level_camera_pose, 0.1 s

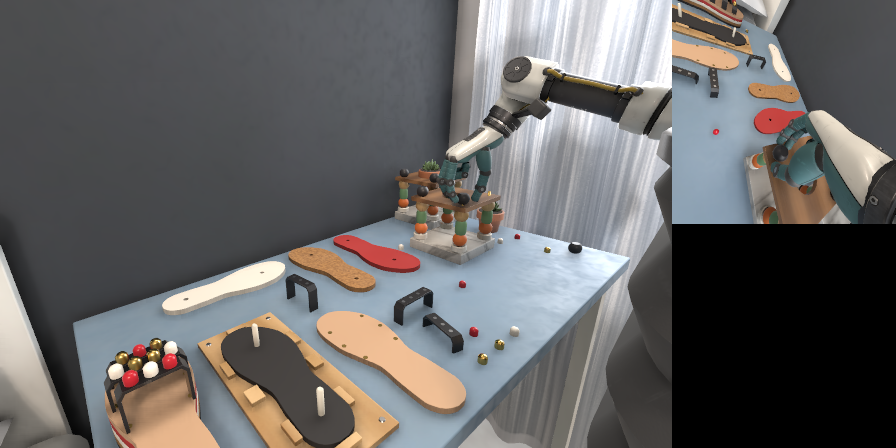R 259 197 710, 1 100 0, -100 1 5, 27, tips 15 26 125, 23 68 125, 6 68 125, -10 40 63, -21 39 59. Base. Camera 346, -1 33 94, 100 4 0
R565549427501600500400501505027t500500500i500500500m500500500r500500500l500500500 B500500500

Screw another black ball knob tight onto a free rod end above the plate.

R564549428500600500408500460027m500499500r500500501
